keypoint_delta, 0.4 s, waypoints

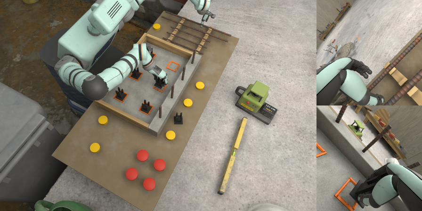R 11 950 644, -1 100 -1, 88 0 -48, 22, tips 13 20 104, 17 54 105, 3 54 105. L 273 959 1075, -5 99 -9, -48 -11 -87, 52, tips 12 -7 104, 18 -72 105, 3 -71 106. Base. Camera 1217, 0 88 47, 100 0 0

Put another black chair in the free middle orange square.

R504515508513499495487499509t501520494i500487495m500494498 L500500500497499495502500503t500500500i500500500m500500500 B500500500
